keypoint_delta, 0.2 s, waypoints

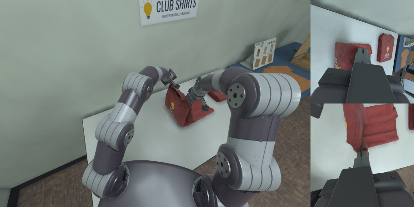R 218 537 463, 1 94 35, 89 -17 43, 3. L 113 541 667, 28 75 60, 80 -53 28, 3. Base. Camera 839, 0 77 64, 100 0 0

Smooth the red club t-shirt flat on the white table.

R500500500504499502496500498 L500500500496502499504497501 B500500500
